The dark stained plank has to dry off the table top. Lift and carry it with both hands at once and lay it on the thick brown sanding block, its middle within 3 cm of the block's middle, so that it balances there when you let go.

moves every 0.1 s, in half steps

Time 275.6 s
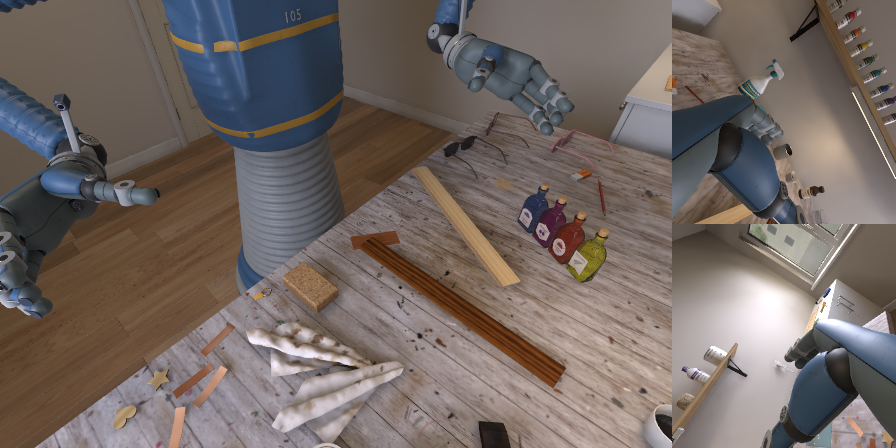C542 R414579338586496449449502414153t526483696i537667699m507668700r478668694e296529441 L591578430483509402405474514154t526517696i537333699m507332700r478331694e596474537

R500496503 L500498503
Li499500500m500503500
Li496500500m500531498r500517502
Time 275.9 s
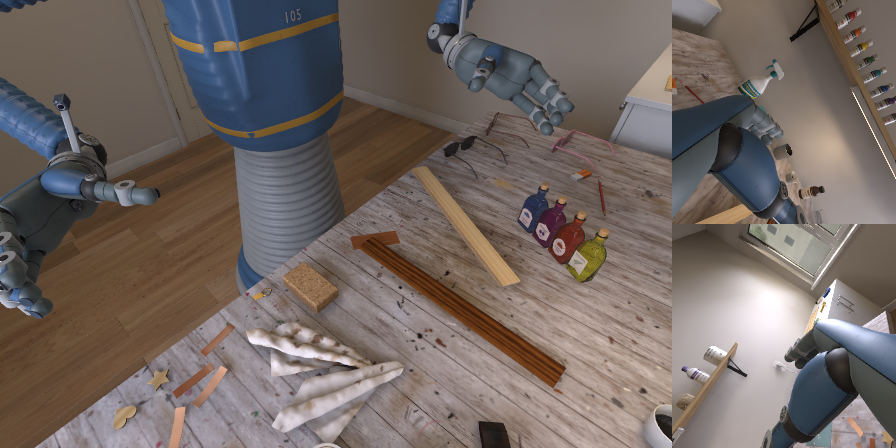C542 R414579338586496449449502414153t526483696i537667699m507668700r478668694e296529441 L591578430483509402405474514154t526517696i537333698m507333700r478331694e596474537

Li493500499m501570477r500566490
L499496504i491500499m503586440r502594454
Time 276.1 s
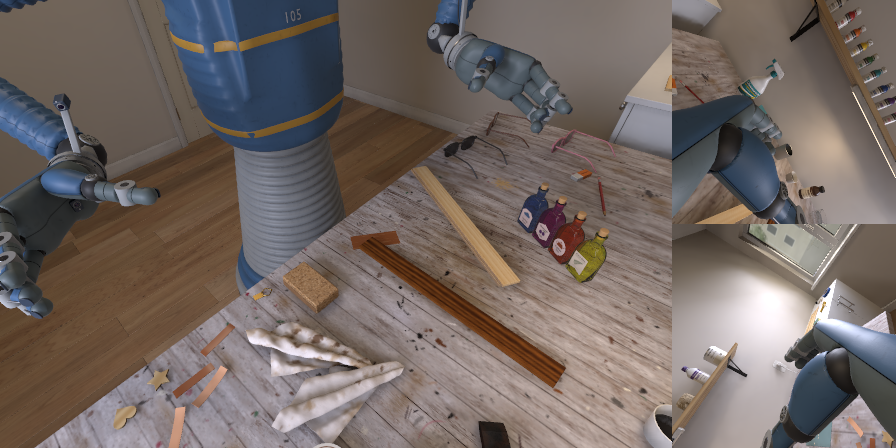C542 R414579338586496449449502414153t526483696i537667699m507668700r478668694e296529441 L591578430483509402405474514132t526517696i532334698m507385688r478376691e596474537

Lm503563432r504581417
Lm503527451r504538425
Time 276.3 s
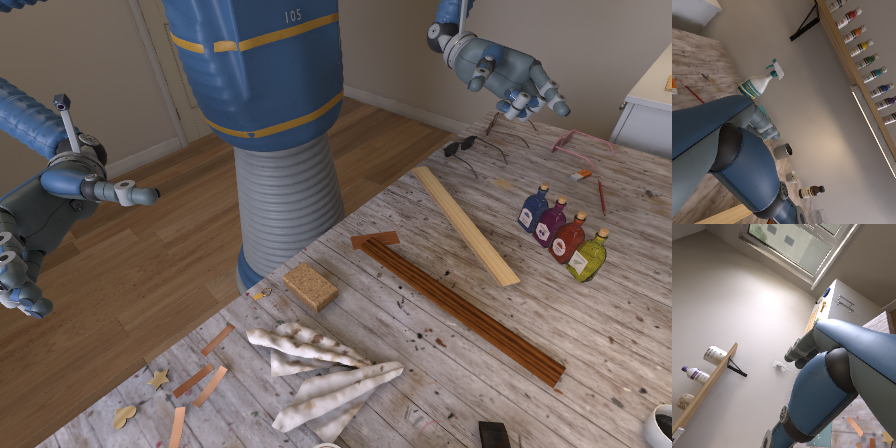C542 R414579338586496449449502414153t526483696i537667699m507668700r478668694e296529441 L591578430483509402405473514113t526518696i528333697m509423645r480428649e596474537

hold
Lm500502490
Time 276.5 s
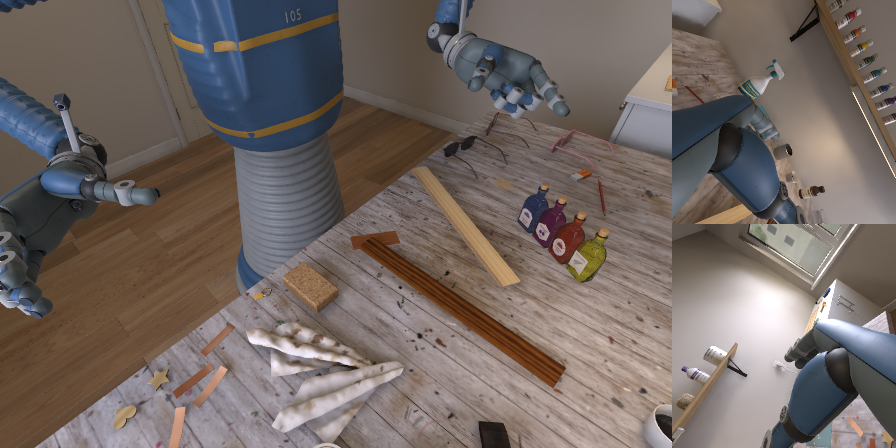C542 R414579338586496449449502414153t526483696i537667699m507668700r478668694e296529441 L591578430483510402405473514110t526518696i527333697m511429627r482435609e596474537

Lm500501493
Lr500500499
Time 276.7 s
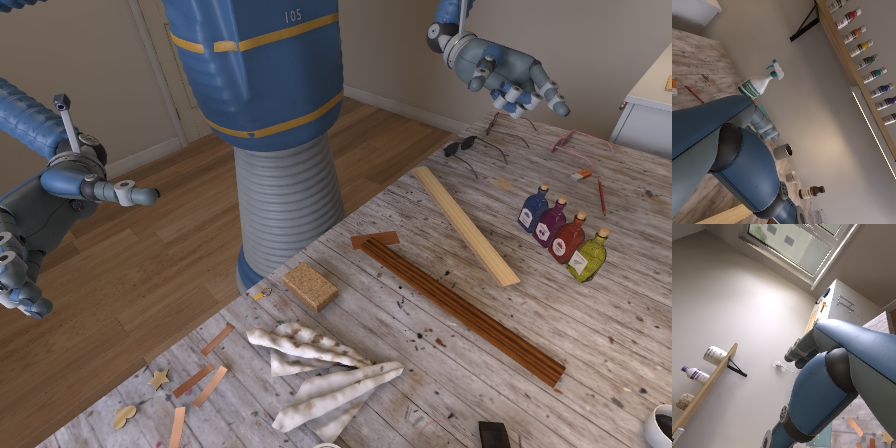C542 R414579338586496449449502414153t526483696i537667699m507668700r478668694e296529441 L591578430483509402405474514110t526518696i527333697m510430622r482435607e596474537

Lm500500498
Ri498500500m500490500r500498500
Ri495500500m500459492r500469500
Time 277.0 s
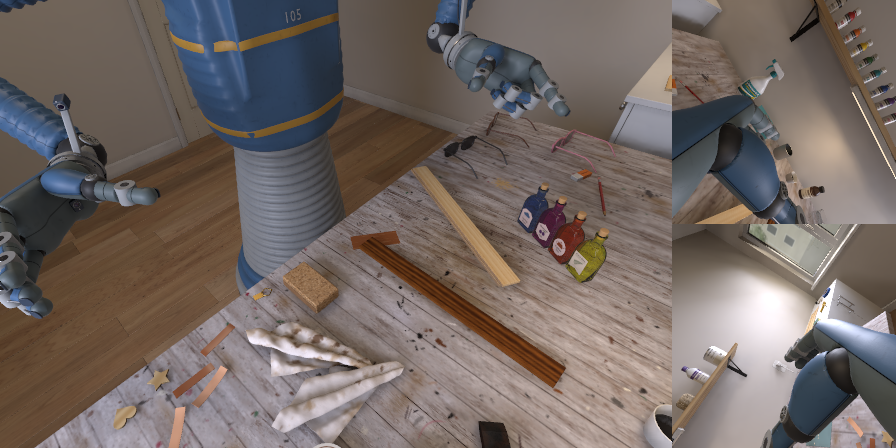C542 R414579338586496449449502414153t526483696i537667699m507668700r478668694e296529441 L591578430483509402405474514110t526518696i527333697m511430620r482435607e596474537

Ri492500499m501420463r501419478
Ri492500499m503417429r503402432
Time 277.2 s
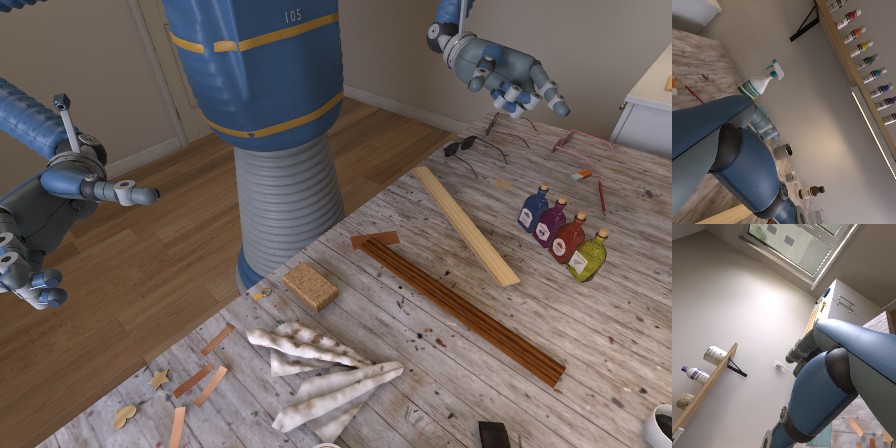C542 R414579338586496449449502414135t526483696i532665699m507622690r478631692e296529441 L591578430483509402405474514110t526518696i527333697m510430620r482435607e596474537

Rm504448437r503434418
Rr503477438
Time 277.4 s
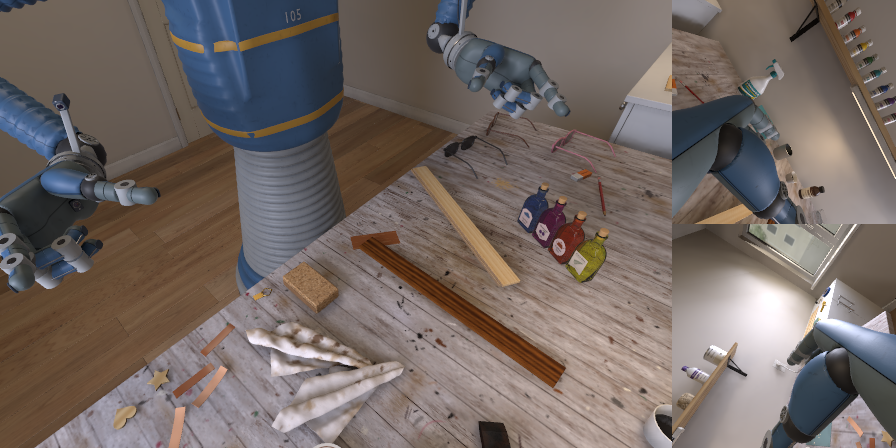C542 R414579338586496449449502414109t526482696i528663699m510573635r480566633e296528441 L591578430483509402405474514110t526518696i527333697m510430620r482435607e596474537

Rm501496489r501498480
Rm500499492r501500493
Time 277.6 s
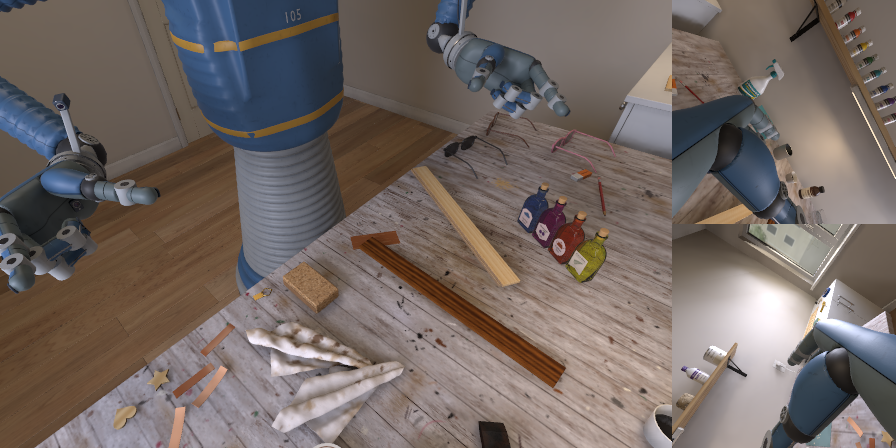C542 R414579338586496449449502414108t526482696i527663699m511570626r482564610e296528441 L591578430483509402405474514110t526518696i527333697m510430620r482435607e596474537

hold
hold
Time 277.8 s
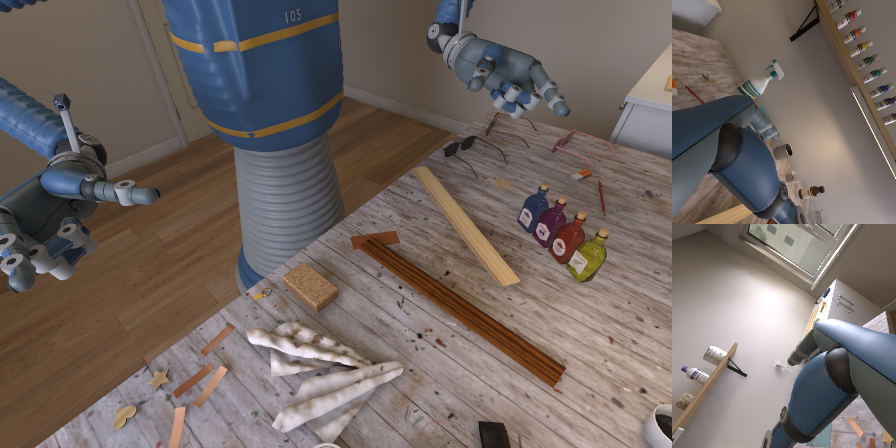C542 R414579338586496449449502414108t526482696i527663699m511570622r482564609e296529441 L591578430483509402405474514110t526518696i527333697m510430620r482435607e596474537

hold
Rr500500499
R502496504497500500500t500505501i499494501 L500496500t500495501i500512502
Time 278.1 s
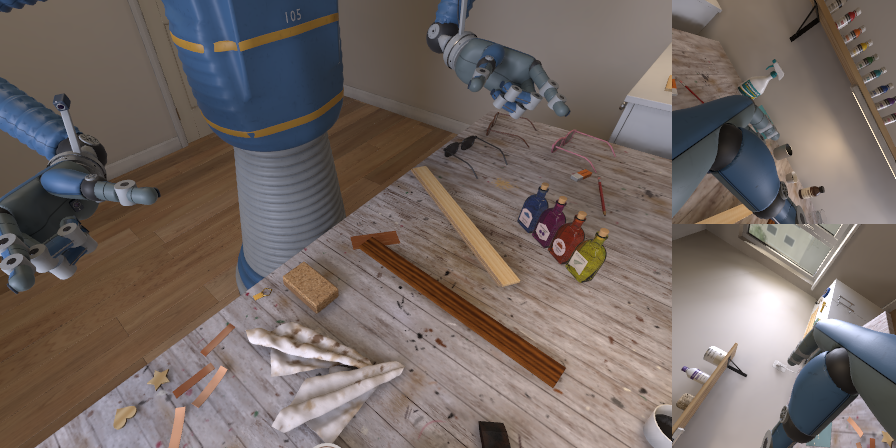C542 R414579338586496449449502414108t526482696i527663699m510570620r482565607e296529441 L591578430483509402405474514110t526518696i527333697m510430620r482435607e596474537

R510496507494498505500t500511502i499487501 L499496494501504491500t500489502i500519502
R521496512486494512500t500511501 L497496483503508482500t500488501i500517501
